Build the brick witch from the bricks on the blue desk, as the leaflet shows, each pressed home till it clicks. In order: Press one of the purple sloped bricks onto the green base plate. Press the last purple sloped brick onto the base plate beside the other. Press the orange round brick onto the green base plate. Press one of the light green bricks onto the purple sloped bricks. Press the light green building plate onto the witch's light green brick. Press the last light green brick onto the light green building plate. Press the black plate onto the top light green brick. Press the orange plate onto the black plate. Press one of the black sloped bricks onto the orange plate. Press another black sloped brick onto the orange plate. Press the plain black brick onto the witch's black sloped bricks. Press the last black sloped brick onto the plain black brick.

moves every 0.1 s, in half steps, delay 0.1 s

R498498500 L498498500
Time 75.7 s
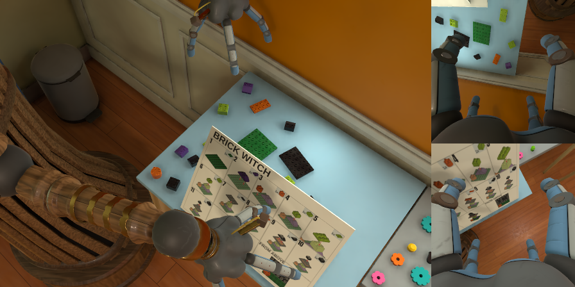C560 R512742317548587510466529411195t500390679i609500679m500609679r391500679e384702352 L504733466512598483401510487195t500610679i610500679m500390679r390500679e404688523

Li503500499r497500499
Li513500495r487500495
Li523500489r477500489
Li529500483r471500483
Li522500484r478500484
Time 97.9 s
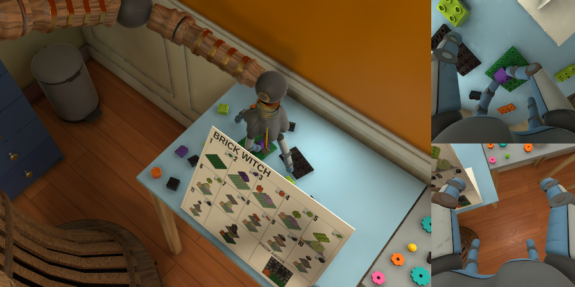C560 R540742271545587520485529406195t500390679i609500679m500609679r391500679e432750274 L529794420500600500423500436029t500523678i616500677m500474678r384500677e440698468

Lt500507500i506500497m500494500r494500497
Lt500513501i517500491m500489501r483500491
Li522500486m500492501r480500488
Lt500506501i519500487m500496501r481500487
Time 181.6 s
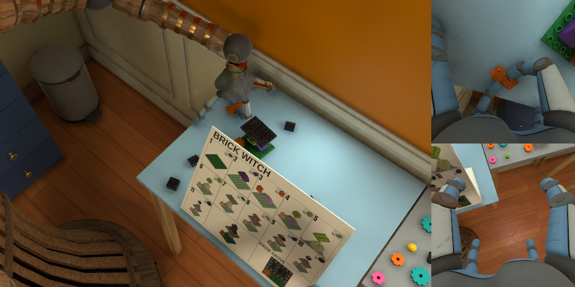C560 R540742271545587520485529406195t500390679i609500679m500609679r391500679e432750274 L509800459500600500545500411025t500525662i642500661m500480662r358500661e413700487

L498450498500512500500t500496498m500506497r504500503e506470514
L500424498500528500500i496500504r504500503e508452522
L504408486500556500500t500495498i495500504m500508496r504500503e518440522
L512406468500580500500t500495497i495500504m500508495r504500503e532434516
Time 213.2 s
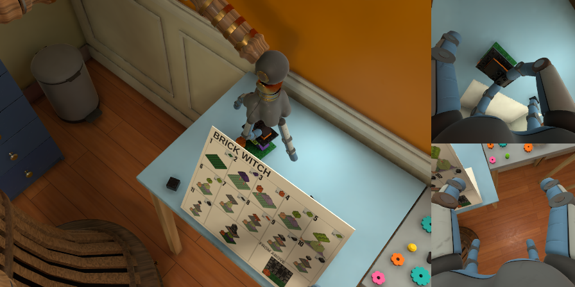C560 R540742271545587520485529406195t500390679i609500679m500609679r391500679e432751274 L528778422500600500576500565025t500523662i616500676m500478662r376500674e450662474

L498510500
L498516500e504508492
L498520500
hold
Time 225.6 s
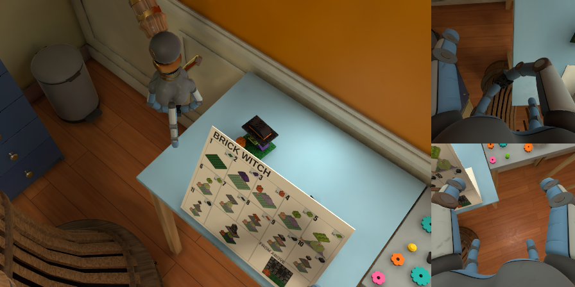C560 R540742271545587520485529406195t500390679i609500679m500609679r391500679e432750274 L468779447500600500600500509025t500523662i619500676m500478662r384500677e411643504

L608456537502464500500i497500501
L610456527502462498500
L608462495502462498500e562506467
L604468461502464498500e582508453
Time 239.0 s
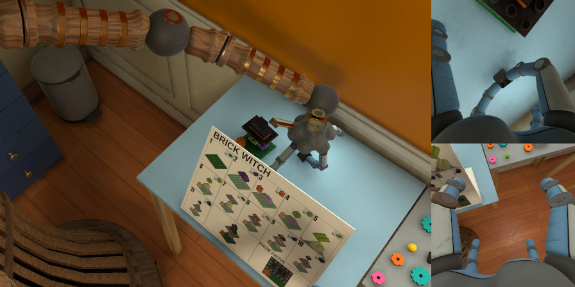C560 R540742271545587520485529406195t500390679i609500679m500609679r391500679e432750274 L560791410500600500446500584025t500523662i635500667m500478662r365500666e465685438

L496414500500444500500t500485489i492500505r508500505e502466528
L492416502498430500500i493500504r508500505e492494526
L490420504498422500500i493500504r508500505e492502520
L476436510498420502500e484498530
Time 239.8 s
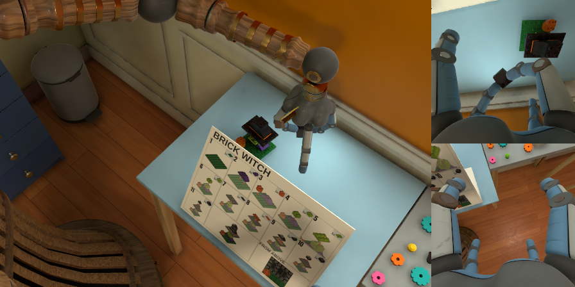C560 R540742271545587520485529406195t500390679i609500679m500609679r391500679e432751274 L553763413501600501400501502025t500523662i619500675m500478662r379500675e457681456

L424498533498424502500e446532552
L420500535498430502500e442534550
L422504533500448502500e442532547
L428506529500470502500e448526538
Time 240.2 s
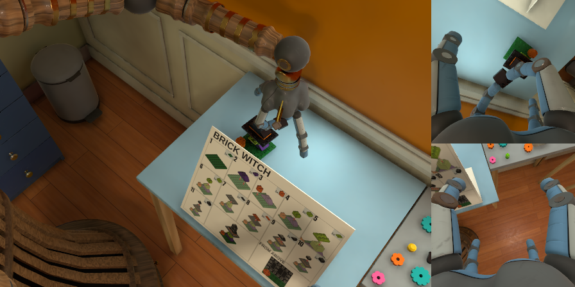C560 R540742271545587520485529406195t500390679i609500679m500609679r391500679e432750274 L535762421501600500418501443025t500523662i616500677m500478662r379500676e441689473

L450508520500486502500
L472510512
L488508504
hold
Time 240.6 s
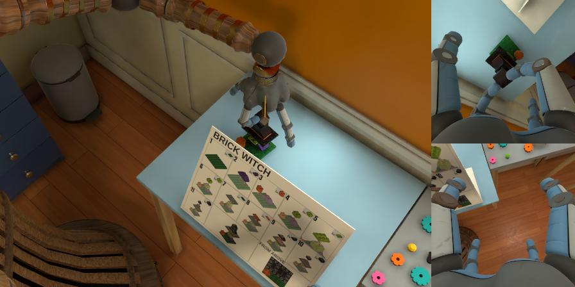C560 R540742271545587520485529406195t500390679i609500679m500609679r391500679e432750274 L526764425501600500424501435025t500523662i616500677m500478662r379500676e435692477

L498500498
hold
hold
hold
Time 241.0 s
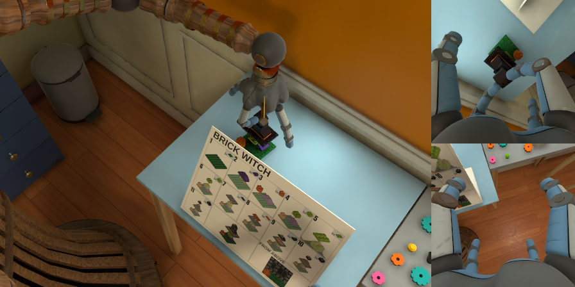C560 R540742271545587520485529406195t500390679i609500679m500609679r391500679e432750274 L526765425500600500424500435025t500523662i616500677m500478662r379500676e435692477

hold
L500498498
hold
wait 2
L498506500
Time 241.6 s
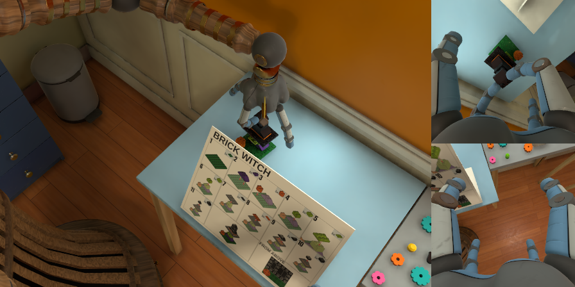C560 R540742271545587520485529406195t500390679i609500679m500609679r391500679e432750274 L526765425500600500424500435025t500523662i616500677m500478662r379500676e435692477

L500512500500500502500
L500512500
L500506500
L498504498
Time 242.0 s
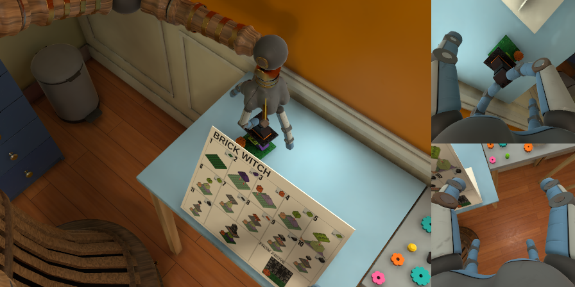C560 R540742271545587520485529406195t500390679i609500679m500609679r391500679e432750274 L526767425499600500424499435025t500523662i616500677m500478662r379500676e435693475

L498506498
L496508498
L496512500
L498520500
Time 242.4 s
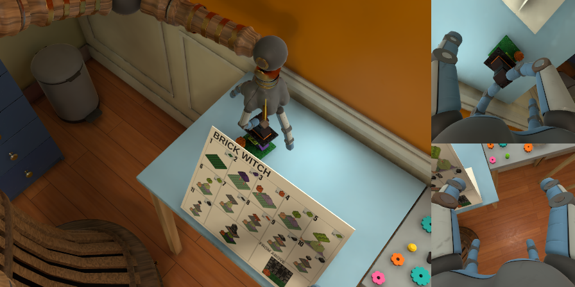C560 R540742271545587520485529406195t500390679i609500679m500609679r391500679e432750274 L526768425499600500424500435025t500523661i616500677m500478662r379500676e435694475

L498524500
hold
hold
L496512500
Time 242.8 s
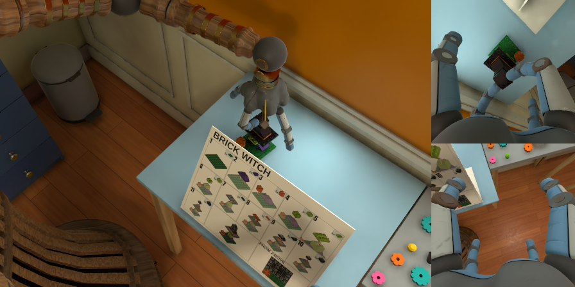C560 R539742271545587520485529406195t500390679i609500679m500609679r391500679e432750274 L526768425500600500424500435026t500523660i616500677m499477661r379500676e435694475

L496502498
hold
hold
L496504500
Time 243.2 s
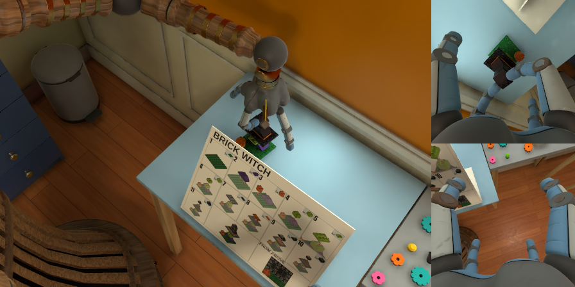C560 R540742271545587520485529406195t500390679i609500679m500609679r391500679e432751274 L526768425499600500424500435026t500523661i616500677m499478661r379500676e435694475

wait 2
L498502500
L498500500
L498496500e504492500
L496494500
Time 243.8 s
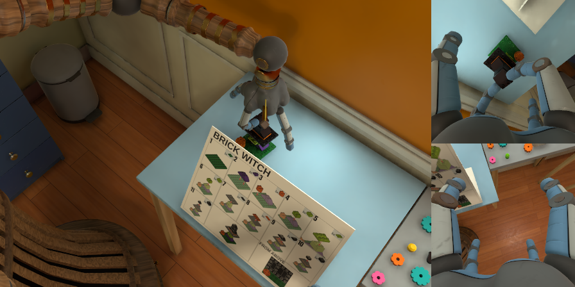C560 R540742271545587520485529406195t500390679i609500679m500609679r391500679e432750274 L526768425499600500424499435025t500523661i616500677m500478661r379500676e435693475

L496494498
L496496498
hold
L498502500
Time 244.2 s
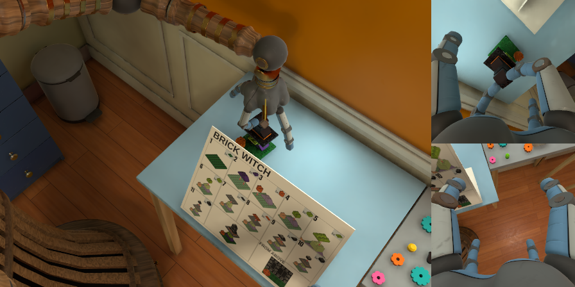C560 R540742271545587520485529406195t500390679i609500679m500609679r391500679e432750274 L526767425499600500424500435025t500523661i616500677m500478662r379500676e435693476

hold
L498504498
L498504500
L498506500
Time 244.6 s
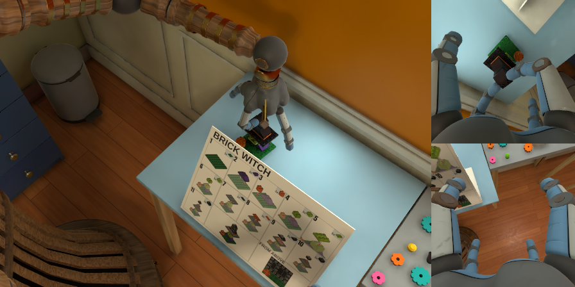C560 R540742271545587520485529406195t500390679i609500679m500609679r391500679e432750274 L526768425499600500424500435025t500523661i616500677m500478662r379500676e435693475

L498510500
L498514500
L498516500
L498516500
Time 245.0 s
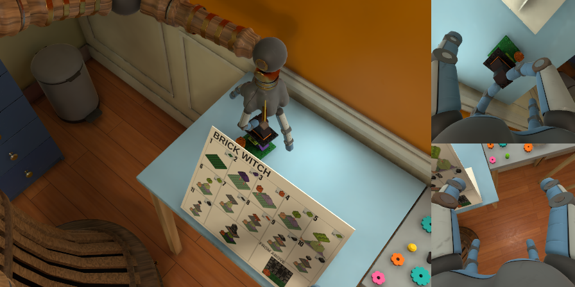C560 R540742271545587520485529406195t500390679i609500679m500609679r391500679e432750274 L526769425499600500424500435025t500523661i616500677m500478661r379500676e435694475

L496520500
L498522500
L498522500
hold
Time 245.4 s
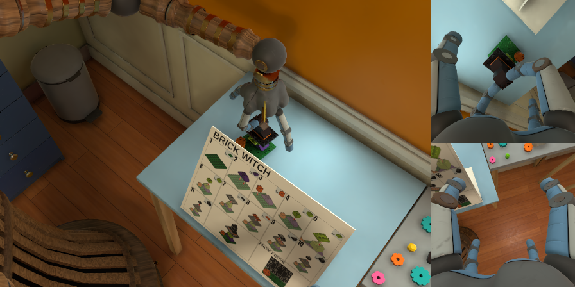C560 R540742271545587520485529406195t500390679i609500679m500609679r391500679e432750274 L526769425500600500424500435026t500523660i616500677m499478661r379500676e435694475

L496512500
L496506500
L498502498
L496500498
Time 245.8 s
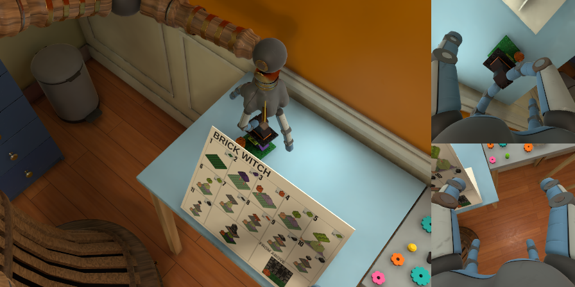C560 R540742271545587520485529406195t500390679i609500679m500609679r391500679e432750274 L526769425499600500424500435026t500523661i616500677m500478661r379500676e435694475

L496500500
hold
hold
L498498500
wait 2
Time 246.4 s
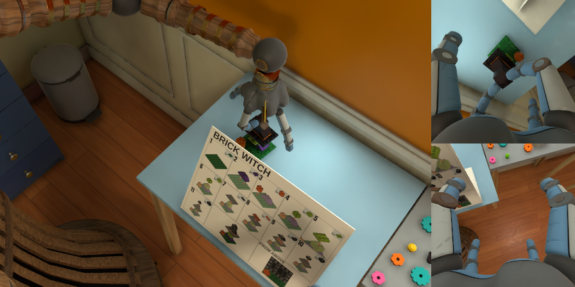C560 R540742271545587520485529406195t500390679i609500679m500609679r391500679e432750274 L526769425499600500424500435026t500523662i616500677m500478662r379500676e435694475

hold
Lt500486491m500521485
Lt500494497m500510495
Lt500501500m500501500
Lm500499500
Lt500502500m500498500
Lt500502499m500498499
Lt500504500i502500499m500495500r498500499
Lt500509503i516500491m500487503r487500492
Lt500512509i520500488m500485509r486500491
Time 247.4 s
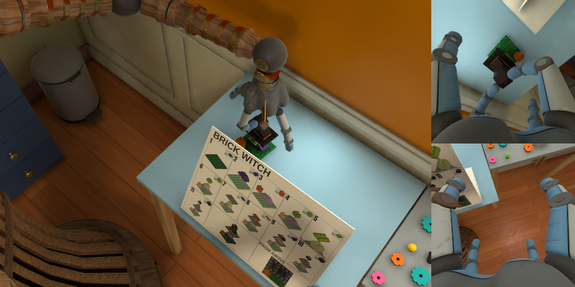C560 R540742271545587520485529406195t500390679i609500679m500609679r391500679e432750274 L526769425499600500424499435035t500528662i617500677m500473662r378500675e435694475

Lt500511509i519500488m500490508r486500491
Lt500507507i514500490r488500491
Lt500502502i510500492r489500491
Lt500499499i507500494
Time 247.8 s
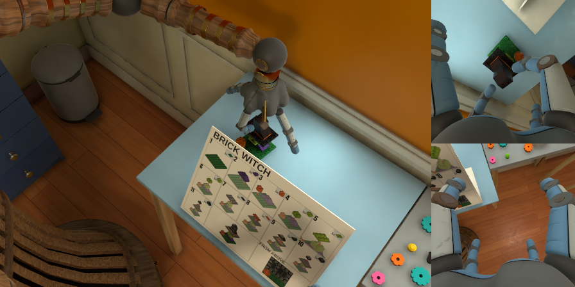C560 R540742271545587520485529406195t500390679i609500679m500609679r391500679e432750274 L526769425499600500424499435060t500541672i640500662m500461670r360500663e435694475

Lt500499499
Lt500499499r498500498
Lt500501500
L498496498
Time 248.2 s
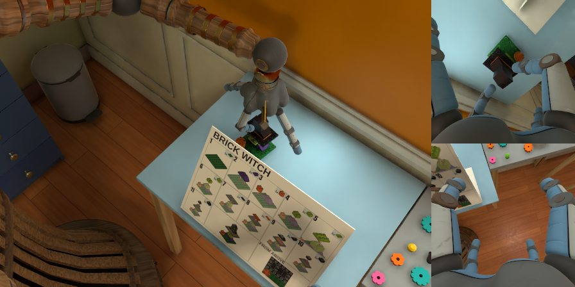C560 R540742271545587520485529406195t500390679i609500679m500609679r391500679e432750274 L526769425499600500424499435059t500539671i645500658m500461670r355500658e435694475

L498490498
L498482500
L498476500
L498472500
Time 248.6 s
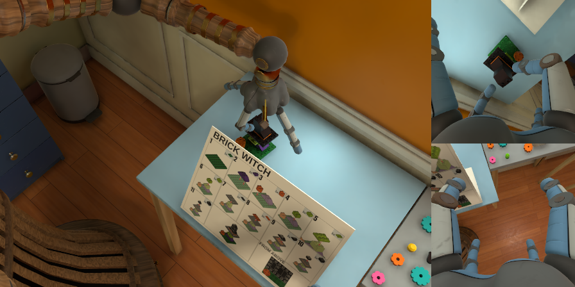C560 R540742271545587520485529406195t500390679i609500679m500609679r391500679e432750274 L526766425499600500424500435060t500540671i645500658m500461670r354500658e435693475

L496472500502500494500
L494472500502500488500
L478464500504500476500
L458454502508500466500e432506551
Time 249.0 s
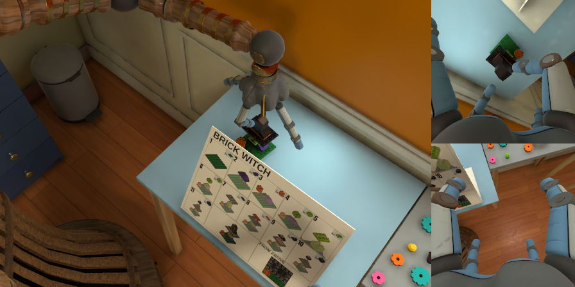C560 R540742271545587520485529406195t500390679i609500679m500609679r391500679e432750274 L526761425504600501424504435060t500540671i645500658m500461670r354500658e433693478

L436460505508502458500e406516557
L422476507508502456500e386532551
L416488507508500458500e378542539
L420494505508500460500e378542527
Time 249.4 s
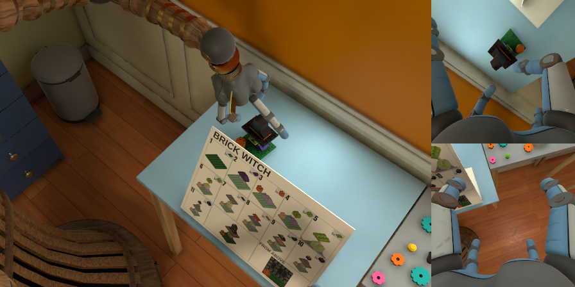C560 R540742271545587520485529406195t500390679i609500679m500609679r391500679e432750274 L512753426537592508430534437060t500540671i645500658m500461670r354500658e406699491

L438496503506500468500e402532517
L460498500504500480500
L480500500502500490500
hold
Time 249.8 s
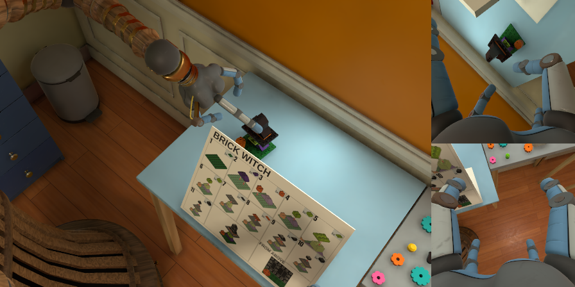C560 R539742271545587520485529406195t500390679i609500679m500609679r391500679e432750274 L502752427555582511439549438060t500540671i645500658m500461670r354500658e391704494

hold
L498498498
hold
hold
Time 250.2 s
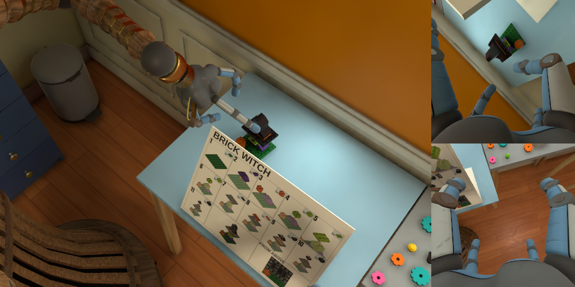C560 R540742271545587520485529406195t500390679i609500679m500609679r391500679e432750274 L501752427557582511440550438060t500540671i645500658m500461670r354500658e389704494

hold
hold
hold
hold
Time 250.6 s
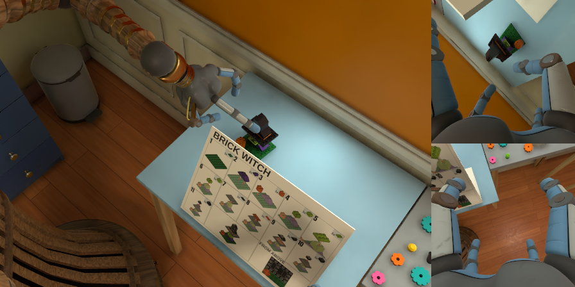C560 R540742271545587520485529406195t500390679i609500679m500609679r391500679e432750274 L501752427557582511440550438060t500540671i645500658m500461670r354500658e389704494

hold
hold
hold
hold
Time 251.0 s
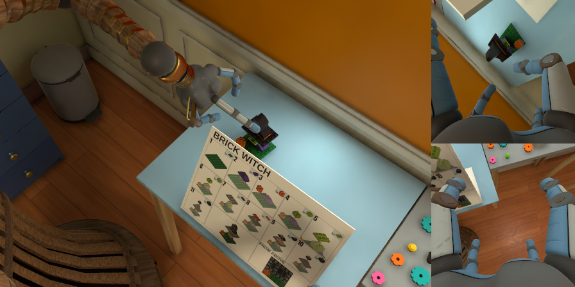C560 R540742271545587520485529406195t500390679i609500679m500609679r391500679e432750274 L501752427556582511439550438060t500540671i645500658m500461670r354500658e389704494

done
